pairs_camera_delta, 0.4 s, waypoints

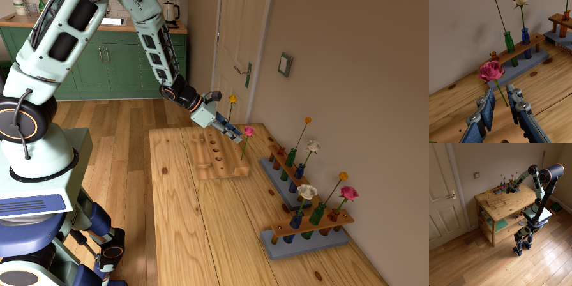R 77 -29 855, 74 52 43, -1 65 -76, 24. Base. Camera 1491, 9 -81 -58

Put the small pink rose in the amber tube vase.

position x=+35 y=+20 z=+22 rotation rx=-2.8 ry=-1.0 rz=+0.3 | base forward=+0 left=+0 turn_left=+0.0
